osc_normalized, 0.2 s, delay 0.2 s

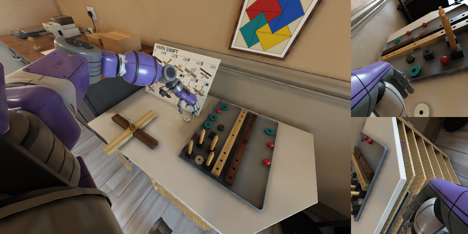R 172 -53 17, 23 96 -15, 70 -27 -66, 5, tips 15 37 124, 21 56 125, 4 56 125, -13 57 121. L 534 336 55, 0 0 -100, -58 82 0, 46, tips 15 -16 124, 24 -77 125, 6 -77 125, -10 -40 66. Base. Head 45 47. Camera 169 57 508, 48 48 -73, 71 -71 0

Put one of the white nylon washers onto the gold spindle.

[0.000, 0.000, 0.000, 0.000, 0.000, 0.000, 0.91, 0.000, 0.000, 0.000, 0.000, 0.000, 0.000, 0.000, 0.000, 0.000, 0.000, 0.000, 0.000, 0.008, -0.001, -0.098, 0.000, 0.000, 0.000, 0.04, 0.000, 0.000, 0.000, 0.000, 0.000, 0.000, 0.000, 0.000, 0.000, 0.000, 0.000, 0.000, 0.000, 0.000, 0.000, 0.000, 0.000]
